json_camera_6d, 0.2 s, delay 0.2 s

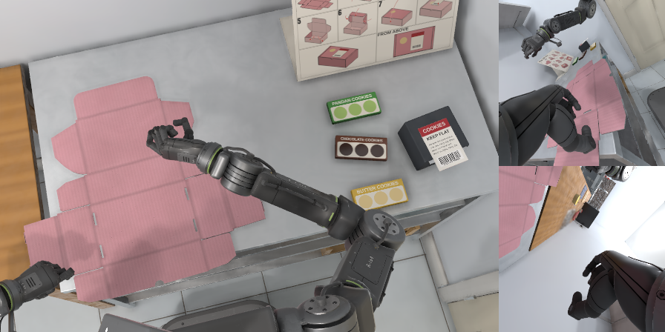R -175 -89 1217, -40 -82 41, -91 34 -22, 19, tips 14 18 90, 14 61 92, 5 37 62, -8 34 56, -18 33 50. L -413 257 1300, 17 17 97, -79 61 3, 18, tips 14 -18 90, 14 -61 91, 5 -37 62, -8 -34 56, -18 -33 50. Base. Camera 1402, 0 -29 -96
{"right": {"position": [-0.175, -0.089, 1.217], "rotation": [-0.043, 0.464, 0.885, -0.913, 0.341, -0.223], "gripper": 0.019, "thumb": [0.014, 0.018, 0.090], "index": [0.014, 0.061, 0.092], "middle": [0.005, 0.037, 0.062], "ring": [-0.008, 0.034, 0.056], "little": [-0.018, 0.033, 0.050]}, "left": {"position": [-0.413, 0.257, 1.300], "rotation": [0.591, 0.771, -0.236, -0.788, 0.614, 0.032], "gripper": 0.018, "thumb": [0.014, -0.018, 0.090], "index": [0.014, -0.061, 0.091], "middle": [0.005, -0.037, 0.062], "ring": [-0.008, -0.034, 0.056], "little": [-0.018, -0.033, 0.050]}, "base": [0.000, 0.000, 0.000]}

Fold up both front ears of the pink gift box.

{"right": {"position": [-0.079, 0.054, 1.328], "rotation": [-0.076, 0.985, 0.155, -0.963, -0.032, -0.267], "gripper": 0.019, "thumb": [0.014, 0.017, 0.091], "index": [0.014, 0.061, 0.092], "middle": [0.005, 0.037, 0.063], "ring": [-0.009, 0.034, 0.056], "little": [-0.018, 0.033, 0.050]}, "left": {"position": [-0.413, 0.258, 1.300], "rotation": [0.591, 0.771, -0.236, -0.788, 0.614, 0.031], "gripper": 0.018, "thumb": [0.014, -0.018, 0.090], "index": [0.014, -0.061, 0.091], "middle": [0.005, -0.037, 0.063], "ring": [-0.008, -0.034, 0.056], "little": [-0.017, -0.033, 0.050]}, "base": [0.000, 0.000, 0.000]}
